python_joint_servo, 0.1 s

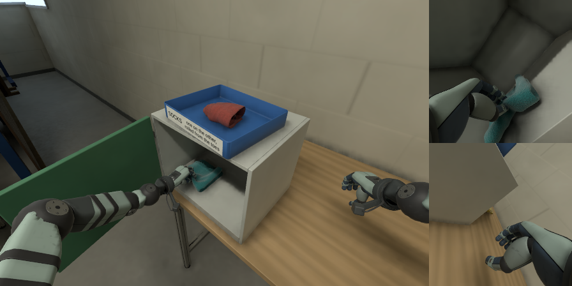R joints 159 33 -3 117 7 13 -31, 545 -322 218, 25 -1 -97, 97 1 25, 33, tips 12 16 104, 17 62 105, 3 62 105, -11 63 102. L joints 88 32 44 66 -30 6 -72, 705 156 69, 55 -32 -77, -66 40 -63, 1, tips 9 -36 103, 19 -49 106, 3 -51 106, -11 -43 102. Torso joints 708. Base. Head 6 36. Camera 142 9 658, 81 8 -58, 10 -99 0
right.servo_j([2.775, 0.573, -0.052, 2.048, 0.116, 0.221, -0.548])
right.gripper.move(0.033)
right.move_thumb(0.012, 0.016, 0.104)
right.move_index(0.017, 0.062, 0.105)
right.move_middle(0.003, 0.062, 0.105)
right.move_ring(-0.011, 0.063, 0.102)
left.servo_j([1.530, 0.562, 0.761, 1.152, -0.519, 0.109, -1.264])
left.gripper.move(0.001)
left.move_thumb(0.009, -0.036, 0.103)
left.move_index(0.019, -0.049, 0.106)
left.move_middle(0.003, -0.051, 0.106)
left.move_ring(-0.011, -0.043, 0.102)
torso.move(0.708)
base.move(0.000, 0.000, 0.000)
head.move(0.100, 0.620)

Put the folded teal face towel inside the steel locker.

right.move_middle(0.003, 0.063, 0.105)
left.servo_j([1.528, 0.560, 0.756, 1.148, -0.510, 0.105, -1.259])
left.gripper.move(0.000)
left.move_thumb(0.017, -0.067, 0.083)
left.move_index(0.016, -0.026, 0.094)
left.move_middle(0.004, -0.038, 0.100)
left.move_ring(-0.010, -0.039, 0.100)
